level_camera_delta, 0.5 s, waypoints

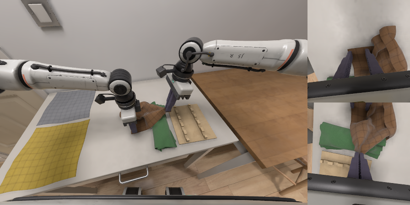R 68 377 304, -16 99 -4, -23 0 97, 3. L -96 443 246, 0 100 0, -23 0 97, 40. Base. Head 0 48. Camera 1261, 0 74 67, 100 0 0

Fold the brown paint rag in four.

R500500500500500500498 L500504500500501500500
